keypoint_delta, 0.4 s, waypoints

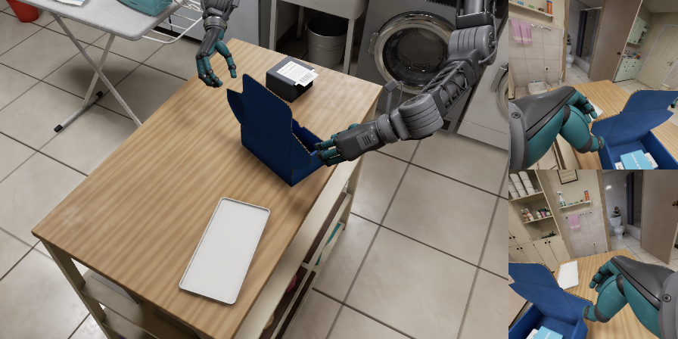R -91 790 1014, 47 70 -53, -74 -1 -68, 36, tips 15 21 124, 21 72 125, 4 73 125, -12 73 122. L 162 784 757, -45 70 55, 77 -1 64, 36, tips 15 -21 124, 21 -72 125, 4 -72 125, -13 -73 122. Base. Camera 1837, -1 76 65, 100 1 0

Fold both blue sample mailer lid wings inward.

R494517505504486483507488492t500499500i500500500m500500500r500500500 L472526477490488507496488513t500500500i500500500m500500499r501500500 B500500500
